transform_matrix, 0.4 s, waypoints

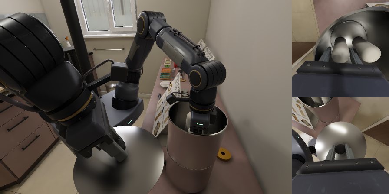R 468 -218 1202, 18 33 -93, 88 -48 0, 31. L 543 30 1070, 0 0 -100, -39 92 0, 58. Base. Camera 651 -326 1445, -57 64 -52, 76 64 -5
right matrix: 0.447 0.876 0.182 0.468 0.811 -0.483 0.329 -0.218 0.376 0.000 -0.927 1.202; gripper: 0.031
left matrix: -0.923 -0.386 -0.004 0.543 -0.386 0.923 0.002 0.030 0.003 0.003 -1.000 1.070; gripper: 0.058
base: 0.000 0.000 0.000

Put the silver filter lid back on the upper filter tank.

right matrix: 0.447 0.876 0.184 0.468 0.811 -0.483 0.330 -0.218 0.378 0.002 -0.926 1.202; gripper: 0.000
left matrix: -0.338 -0.941 0.001 0.542 -0.941 0.338 0.003 0.030 -0.003 0.001 -1.000 1.069
